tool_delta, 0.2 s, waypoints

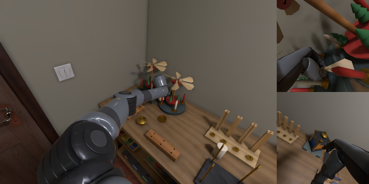R 554 322 0, 0 100 0, 81 0 59, 96, tips 17 -13 122, 29 106 123, 6 107 125, -18 107 121. L 147 570 806, -29 90 33, -55 12 -82, 0, tips 15 -37 123, 24 -57 124, 6 -44 69, -13 -40 62. Base. Head 54 36. Camera 1471, 0 59 81, 100 0 0

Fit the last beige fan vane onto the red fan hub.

R500500500t500500500 L497500493502501499501t502491497i499508497m500500498r500500498 B500500500 E500500
